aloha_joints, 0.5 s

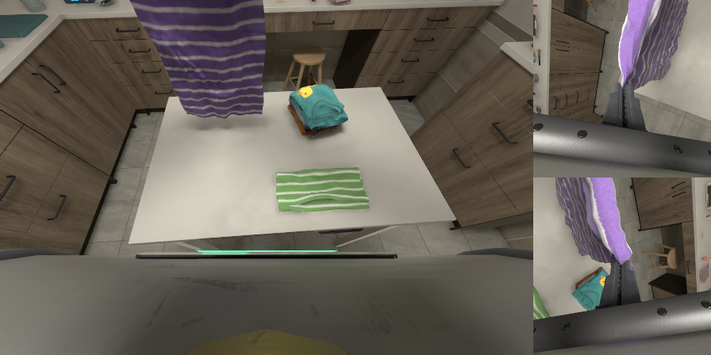R joints 120 11 -90 69 -86 79 -35, 562 19 1299, 53 21 -82, 83 5 55, 2. L joints 108 48 -70 86 -94 92 -51, 550 249 1298, 55 -15 -82, -84 -4 -55, 3. Torso joints 480. Base. Head 0 62. Camera 104 0 1333, 47 0 -88, 0 -100 0
[1.893, 0.834, -1.229, 1.495, -1.637, 1.610, -0.898, 0.02, 2.101, 0.189, -1.565, 1.201, -1.498, 1.372, -0.617, 0.02, 0.480, 0.000, 0.000, 0.000, -0.001, 1.083]

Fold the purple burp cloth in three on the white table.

[1.877, 0.786, -1.243, 1.400, -1.686, 1.557, -0.949, 0.01, 2.072, 0.134, -1.578, 1.072, -1.528, 1.337, -0.689, 0.00, 0.480, 0.000, 0.000, 0.000, -0.001, 1.082]
